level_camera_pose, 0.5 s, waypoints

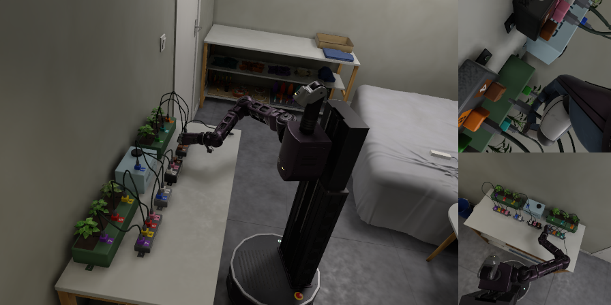R -141 970 1501, -65 21 73, -75 -1 -66, 1, tips 15 26 91, 16 41 92, 6 38 52, -9 35 47, -18 35 43. Base. Camera 1075, 7 57 82, 99 -12 0
R465743625435521573425499434001t500500500i500500500m500500500r500500500l500500500 B500500500

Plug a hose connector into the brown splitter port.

R463745626435522572425496434000t501509496i502491494
